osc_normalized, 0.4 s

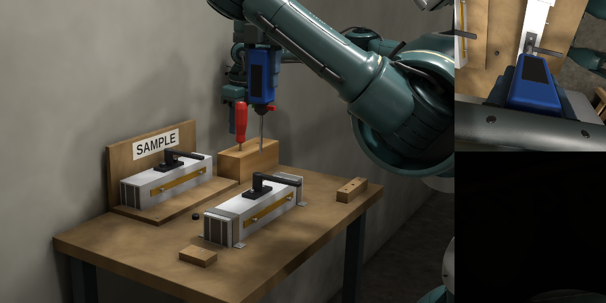R 619 -282 101, 9 -1 -100, -8 -100 1, 28. L 393 22 296, 0 0 -100, -100 8 0, 42. Base. Camera -126 1052 497, 48 -83 -29, -86 -50 0

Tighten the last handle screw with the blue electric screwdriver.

[0.000, 0.000, 0.000, 0.000, 0.000, 0.000, 0.49, 0.007, 0.167, -0.189, 0.000, 0.000, 0.000, 0.42, 0.000, 0.000, 0.000]
